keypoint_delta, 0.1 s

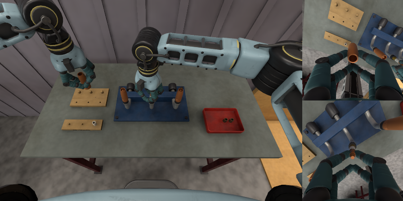R -7 451 316, 1 100 0, 84 -1 -55, 5, tips 19 -10 130, 19 11 131, -19 6 128, -19 -4 128. L -225 369 314, 0 100 0, 92 0 38, 16, tips 18 16 130, 19 -16 130, -19 -5 126, -19 5 126. Base. Head 0 57. Camera 632, 0 84 55, 100 0 0

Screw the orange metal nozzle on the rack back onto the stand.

R493500510514499506485499495t500524486i500462472m500471479r500529478 L501500500485499495513499506t500471485i500543466m500528478r500471477 B500500500
